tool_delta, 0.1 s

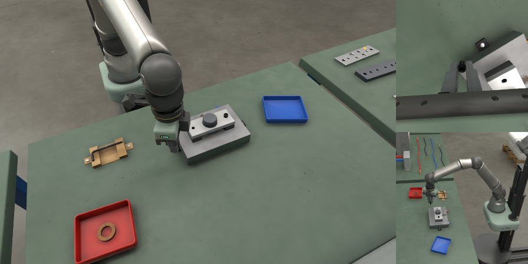R -79 498 365, 0 100 0, 11 0 99, 12. Camera 1443, -3 77 63, 100 4 0

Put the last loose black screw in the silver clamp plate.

R486529478500500453488
